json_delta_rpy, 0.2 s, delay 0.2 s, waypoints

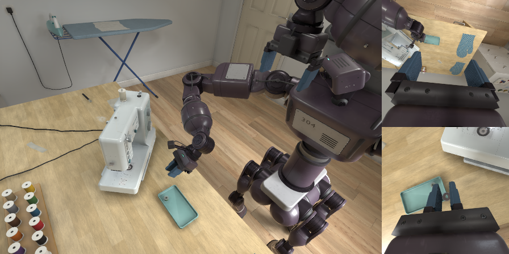R 702 -270 108, 70 -17 -69, -23 -97 0, 19. L 525 -72 578, 0 0 -100, 0 100 0, 94. Camera 997 145 786, -51 -57 -65, -79 60 9

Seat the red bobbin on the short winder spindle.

{"right": {"position": {"x": -18.7, "y": -74.0, "z": 80.0}, "rotation": {"roll": 0.0, "pitch": 0.1, "yaw": 3.7}, "grip": 0.13}, "left": {"position": {"x": 0.2, "y": -0.4, "z": -0.3}}}
